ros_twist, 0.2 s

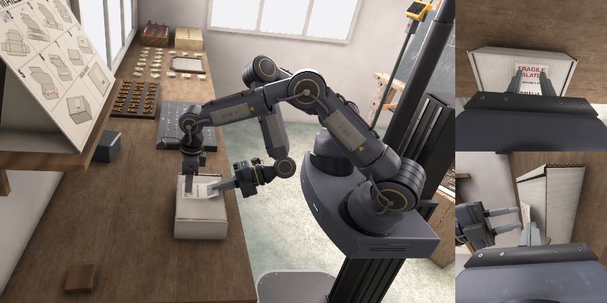R 496 0 937, 92 0 -40, -40 0 -92, 0. L 583 2 948, 0 0 -100, -1 -100 0, 36. Base. Camera 620 831 1584, -15 -84 -52, -99 10 12

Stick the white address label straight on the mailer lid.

right_twist: {linear: {x: 0.001, y: 0.002, z: 0.002}, angular: {x: 0.01, y: 0.02, z: 0.00}}
right_gripper: {position: 0.013}
left_twist: {linear: {x: 0.002, y: -0.008, z: -0.063}, angular: {x: 0.00, y: 0.00, z: 0.00}}
left_gripper: {position: 0.036}
cmd_vel: {linear: {x: 0.000, y: 0.000}, angular: {z: 0.00}}
